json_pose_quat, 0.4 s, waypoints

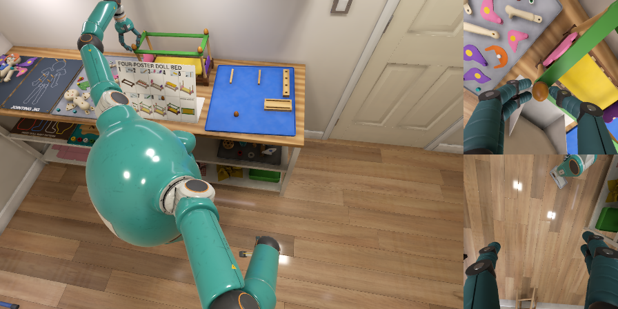R 112 -456 64, 1 1 -100, 64 77 1, 126, tips 0 -75 146, 12 74 147, -12 74 147. L 334 750 247, 1 -1 -100, 98 -17 1, 27, tips 0 22 145, 12 -23 147, -12 -22 146. Base. Camera -9 -498 1024, 30 41 -86, 74 -67 -5
{"right": {"position": [0.112, -0.456, 0.064], "rotation": [0.002, 0.342, 0.940, 0.005], "gripper": 0.126, "thumb": [0.000, -0.075, 0.146], "index": [0.012, 0.074, 0.147], "middle": [-0.012, 0.074, 0.147]}, "left": {"position": [0.334, 0.750, 0.247], "rotation": [0.005, 0.766, 0.643, -0.001], "gripper": 0.027, "thumb": [0.000, 0.022, 0.145], "index": [0.012, -0.023, 0.147], "middle": [-0.012, -0.022, 0.146]}, "base": [0.000, 0.000, 0.000]}

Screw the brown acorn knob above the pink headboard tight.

{"left": {"position": [0.334, 0.751, 0.246], "rotation": [0.006, 0.387, 0.922, -0.003], "gripper": 0.029, "thumb": [0.000, 0.024, 0.145]}}
